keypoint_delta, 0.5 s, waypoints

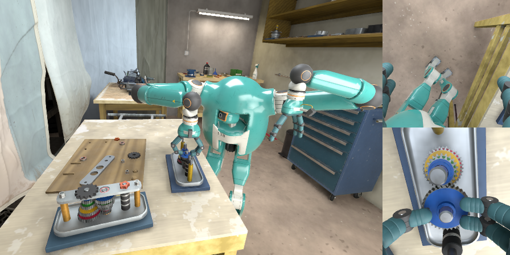R 10 411 746, -2 100 4, 99 2 12, 30, tips 0 -25 130, 12 23 131, -12 23 130. L 394 285 727, 0 100 0, -90 0 -43, 126, tips 0 75 145, 12 -74 147, -12 -74 147. Base. Camera 503, 3 36 93, 100 -7 0

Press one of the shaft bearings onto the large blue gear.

R493466504496500499505500501t500499500i500500500m500500500
